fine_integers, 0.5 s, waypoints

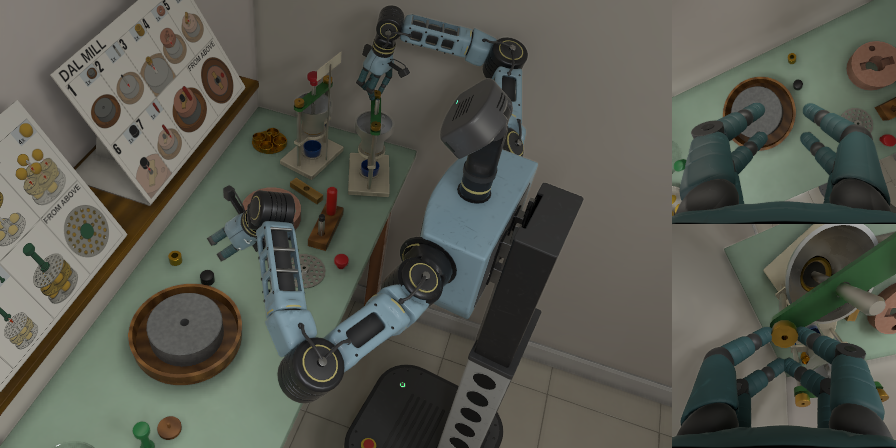R 487 -411 258, 15 0 -99, 14 99 2, 19, tips 19 -17 130, 19 18 131, -19 5 126, -19 -4 126. L 466 282 300, 55 -7 -83, -27 -96 -10, 39, tips 18 27 131, 19 -28 131, -19 -27 131, -19 27 131. Base. Camera -150 1011 1386, 31 -61 -73, -87 -49 4
48709,-41059,25839,2166,29804,188,1947,1914,-1718,12966,1857,1848,13083,-1857,478,12622,-1857,-449,12625,46642,28194,29963,-29574,4605,-9124,3881,1811,2729,13126,1857,-2771,13072,-1857,-2711,13077,-1857,2732,13062,0,0,0

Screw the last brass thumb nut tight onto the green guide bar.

47983,-42230,25971,13580,26708,-687,173,1917,-1726,12972,1857,1947,13082,-1857,581,12625,-1857,-551,12628,46609,28220,29969,-29561,4610,-9126,3936,1813,2724,13130,1857,-2785,13068,-1857,-2713,13070,-1857,2750,13060,-2,3,3
